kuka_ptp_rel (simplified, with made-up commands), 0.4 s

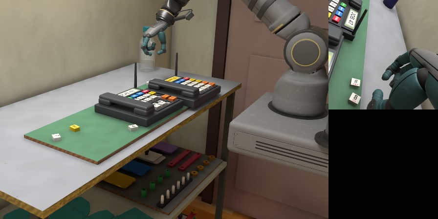R joints -7 45 -41 76 66 85 -103, 535 -46 806, -12 7 -99, 47 88 0, 10, tips 14 23 91, 15 56 92, 5 36 62. Torso joints 384. Base. Camera -121 992 1094, 47 -80 -36, -85 -52 4

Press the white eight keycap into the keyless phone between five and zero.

PTP_REL {A1 1.38, A2 4.32, A3 3.01, A4 2.11, A5 2.20, A6 -4.60, A7 -4.77}
GRIP(10.3)
